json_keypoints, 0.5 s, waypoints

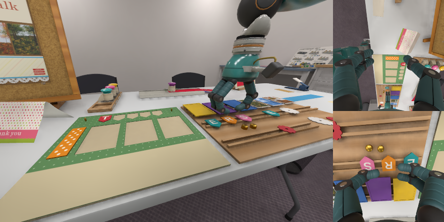R 419 -272 798, -1 2 -100, -1 100 2, 35, tips 0 -27 130, 12 26 131, -12 25 130. L 399 294 1044, 0 0 -100, 100 0 0, 67, tips 0 43 146, 12 -41 146, -12 -41 146. Base. Head -14 24. Camera 183 -23 930, 89 -23 -41, -25 -97 0
{"right": {"points": [419.9, -274.1, 918.2, 418.9, -299.8, 797.7, 418.5, -244.6, 798.6], "thumb": [0.0, -26.8, 129.5], "index": [11.5, 25.6, 130.7], "middle": [-11.5, 25.5, 130.5]}, "left": {"points": [398.0, 294.1, 1164.4, 442.0, 294.2, 1044.6, 355.1, 294.4, 1044.2], "thumb": [0.0, 42.7, 145.7], "index": [11.5, -41.3, 146.3], "middle": [-11.5, -41.3, 146.4]}, "base": [0.0, 0.0, 0.000], "head": [-0.250, 0.419]}

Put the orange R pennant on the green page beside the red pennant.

{"right": {"points": [419.4, -275.4, 902.4, 418.5, -300.9, 781.9, 418.2, -245.6, 782.9], "thumb": [0.0, -26.5, 129.5], "index": [11.5, 25.6, 130.6], "middle": [-11.5, 25.6, 130.4]}, "left": {"points": [398.1, 294.3, 1164.6, 442.5, 294.4, 1044.9, 355.0, 294.6, 1044.4], "thumb": [0.0, 43.1, 145.6], "index": [11.5, -41.7, 146.3], "middle": [-11.5, -41.6, 146.4]}, "base": [0.1, -0.1, 0.000]}
